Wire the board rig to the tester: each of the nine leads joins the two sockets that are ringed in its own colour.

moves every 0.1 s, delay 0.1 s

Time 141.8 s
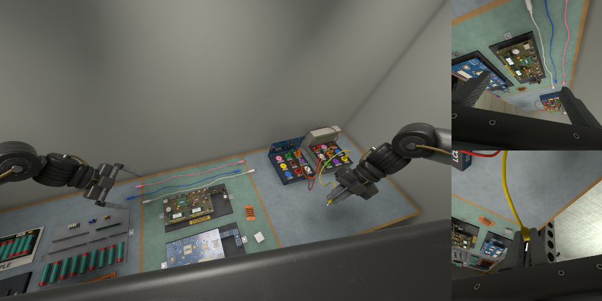C553 R594645309460590484583529452012e653556273 L416643312557582508521476595110e345565257 E491553

R481477551533490495500
R481483552533490492500
R480488552533490490500
R479493552532490488500
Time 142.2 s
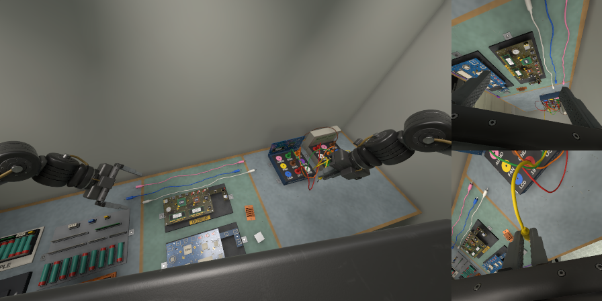C553 R587637328467592519591537479012e652556276 L416643312557582508521476595110e345565256 E491553

R480499551531491487500e489510526
R481507549530492485500e487514529
R482514547529492484500
R485520538524494485500
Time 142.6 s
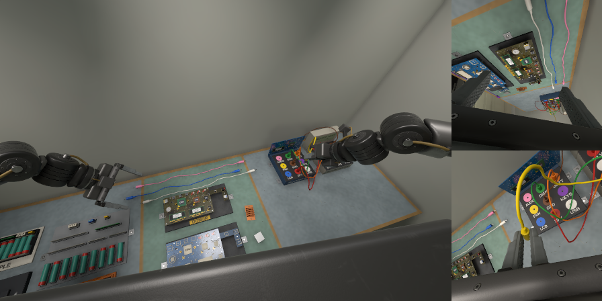C553 R579637348479582552597523504012e648562287 L416643312557582508521476595110e345565256 E491553

R489525530520496487500
R493530520515497490500
R496534514511498492500
R498541510507499494500
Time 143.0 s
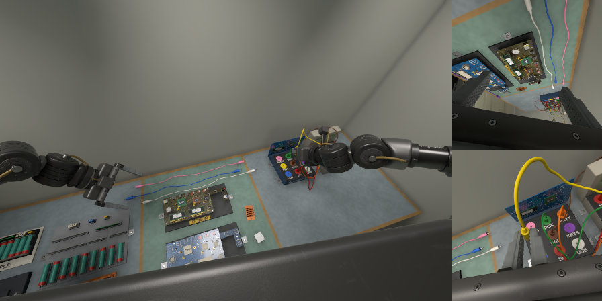C553 R575646359488570570599505513012e643574291 L416643312557582508521476595110e345565256 E491553

R498548507
R498549504502500499500
R499544501e486525505
R500537499
